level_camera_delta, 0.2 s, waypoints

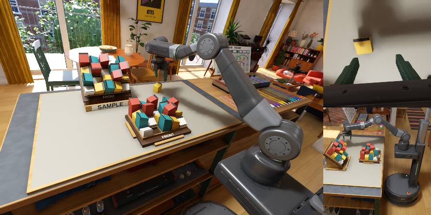R 45 371 1007, 14 98 17, 75 0 -66, 72. Base. Camera 515, 7 51 85, 99 -14 0

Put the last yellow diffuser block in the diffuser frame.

R491516535501499500500 B500500500
